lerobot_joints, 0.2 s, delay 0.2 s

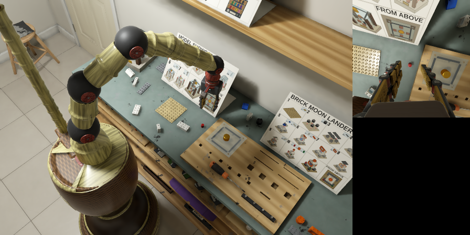R joints 13 15 31 84 1 49 -38, 609 -131 150, 0 1 -100, 42 -91 -1, 50. Torso joints 216. Base. Camera -65 -753 1298, 35 47 -81, 79 -61 -1
{"j1.pos": 13.0, "j2.pos": 15.3, "j3.pos": 30.8, "j4.pos": 84.5, "j5.pos": 0.5, "j6.pos": 49.4, "j7.pos": -38.3, "grip.pos": 38, "t1.pos": 216.1, "forward.pos": 0.0, "left.pos": 0.0, "turn_left.pos": 0.0}

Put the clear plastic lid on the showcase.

{"j1.pos": 23.4, "j2.pos": 21.8, "j3.pos": 30.0, "j4.pos": 78.8, "j5.pos": 0.2, "j6.pos": 49.1, "j7.pos": -36.1, "grip.pos": 38, "t1.pos": 216.1, "forward.pos": 0.0, "left.pos": 0.0, "turn_left.pos": 0.0}
